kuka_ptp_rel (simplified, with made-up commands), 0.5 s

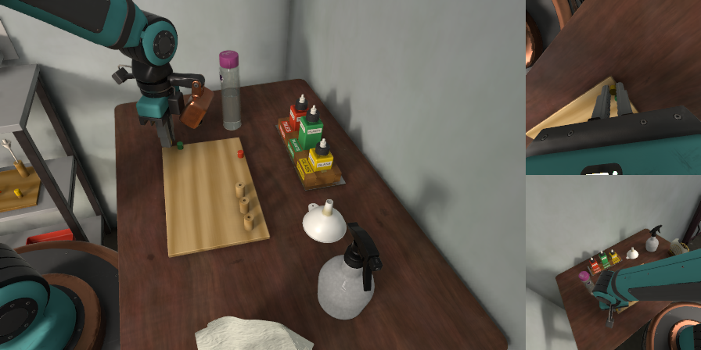R joints -23 -9 137 0 51 63, 439 164 34, 0 0 -100, 64 76 0, 12. Camera 291 -460 522, 39 60 -70, 85 -52 2

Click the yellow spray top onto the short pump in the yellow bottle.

PTP_REL {A1 11.15, A2 2.14, A3 -7.55, A4 0.09, A5 5.50, A6 -13.82}
GRIP(0.2)
